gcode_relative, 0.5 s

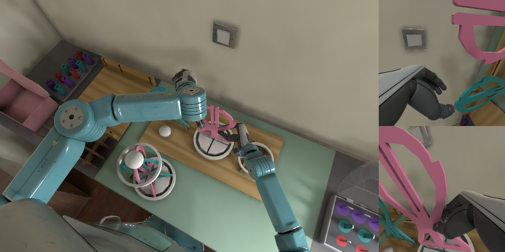R 569 -150 156, 13 84 -53, 99 -16 0, 0, tips 16 38 124, 21 50 126, 5 52 124. L 595 37 342, 11 72 -68, -99 15 0, 36, tips 15 -21 124, 21 -72 126, 4 -73 125. Base. Camera 225 -183 936, 38 19 -91, 32 -95 -7

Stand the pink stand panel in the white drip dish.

T1 G91 G1 X0.9 Y-0.5 Z-8.4 A1.6 B2.9 C-2.8 S0.1
T2 G91 G1 X0.0 Y0.0 Z0.0 A0.0 B0.0 C0.0 S35.8
